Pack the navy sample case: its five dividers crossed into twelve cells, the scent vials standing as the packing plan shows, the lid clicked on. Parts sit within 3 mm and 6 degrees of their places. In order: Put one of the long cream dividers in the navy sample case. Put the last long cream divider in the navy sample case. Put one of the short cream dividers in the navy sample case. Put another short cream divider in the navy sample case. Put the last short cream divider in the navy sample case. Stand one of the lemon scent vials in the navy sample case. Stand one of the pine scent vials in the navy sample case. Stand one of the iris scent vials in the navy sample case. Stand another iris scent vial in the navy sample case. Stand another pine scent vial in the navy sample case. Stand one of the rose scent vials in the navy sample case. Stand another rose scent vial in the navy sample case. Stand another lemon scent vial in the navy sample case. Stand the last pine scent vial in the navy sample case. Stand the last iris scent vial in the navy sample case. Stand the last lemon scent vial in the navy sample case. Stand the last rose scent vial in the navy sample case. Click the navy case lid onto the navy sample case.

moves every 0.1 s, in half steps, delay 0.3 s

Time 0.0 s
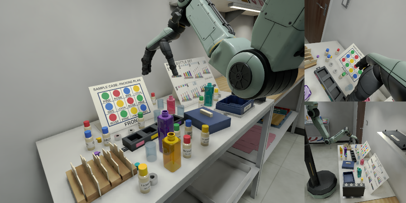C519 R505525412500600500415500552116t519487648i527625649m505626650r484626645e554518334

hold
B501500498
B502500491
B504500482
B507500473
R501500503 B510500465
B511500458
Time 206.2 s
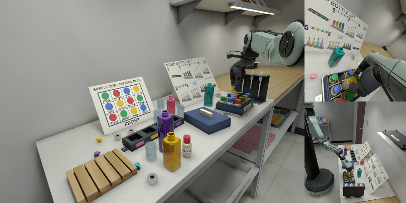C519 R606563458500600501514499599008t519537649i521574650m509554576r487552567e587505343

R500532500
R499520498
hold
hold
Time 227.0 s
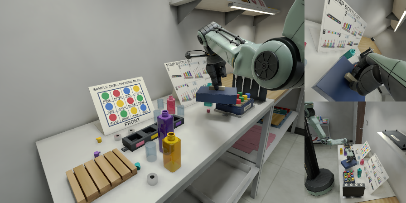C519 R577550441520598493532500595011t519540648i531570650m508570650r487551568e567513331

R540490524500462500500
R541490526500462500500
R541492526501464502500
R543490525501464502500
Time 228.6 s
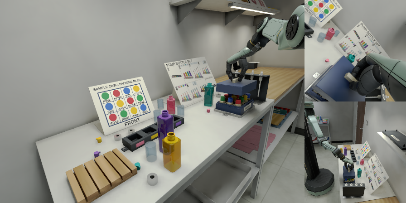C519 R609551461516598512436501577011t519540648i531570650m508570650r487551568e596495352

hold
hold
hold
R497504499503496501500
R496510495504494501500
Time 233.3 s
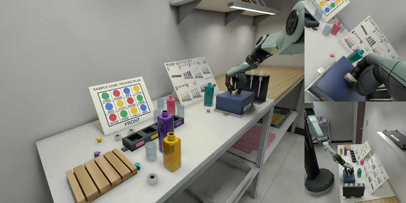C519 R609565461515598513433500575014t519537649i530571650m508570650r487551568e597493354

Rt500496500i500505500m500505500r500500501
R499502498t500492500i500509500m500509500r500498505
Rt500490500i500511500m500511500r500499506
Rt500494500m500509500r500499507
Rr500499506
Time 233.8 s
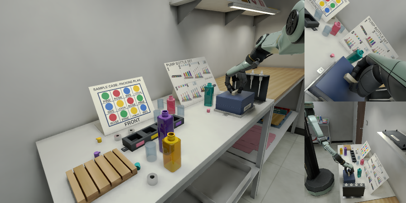C519 R609565461515598513433500575021t519535649i531575650m508574650r487551569e597493354

Rr500499505
R500492500
R500476500
R500464500
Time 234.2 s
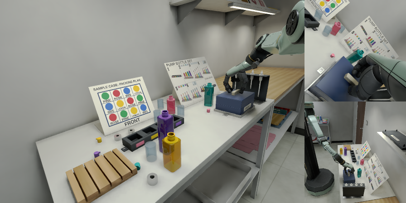C519 R609565461515598513433500575039t519527649i531584650m508585650r487548578e597493354

R499460498
R498458488
R496452476
R493446462
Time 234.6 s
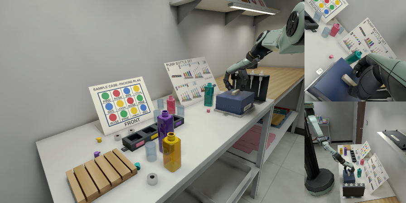C519 R609560461515598514433500575039t519527649i531584650m508585650r487548579e597494352

R490440455
R491446458
R495458470
R498476482
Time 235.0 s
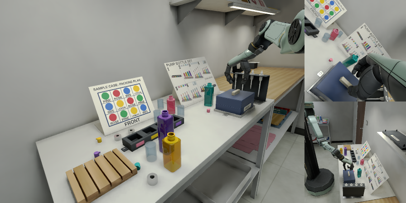C519 R607548455515598514433500575039t519527649i531584650m508585650r487548579e595501345

R499492492
hold
R500500500498500501500
hold
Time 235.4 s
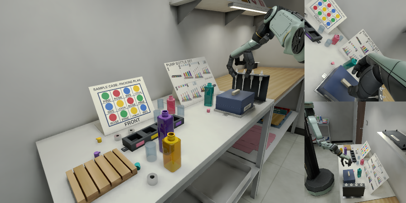C519 R606540449515598514433500575039t519527649i531584650m508585650r487548579e594504343

hold
hold
hold
hold
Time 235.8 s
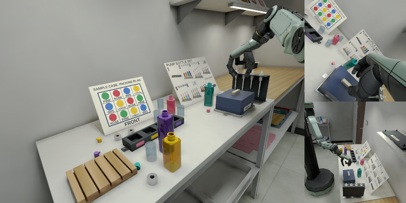C519 R606540449515598513433500575039t519527649i531584650m508585650r487548579e594503343

hold
hold
hold
hold
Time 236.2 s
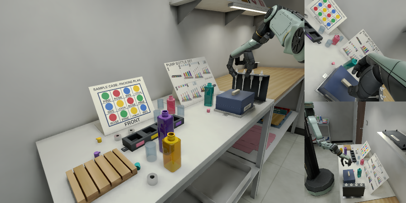C519 R606540449515598513433500575039t519527649i531584650m508585650r487548579e594503343

hold
hold
hold
hold
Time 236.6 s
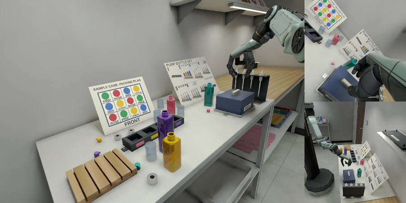C519 R606540449515598513433500575039t519527649i531584650m508585650r487548579e594503343

done
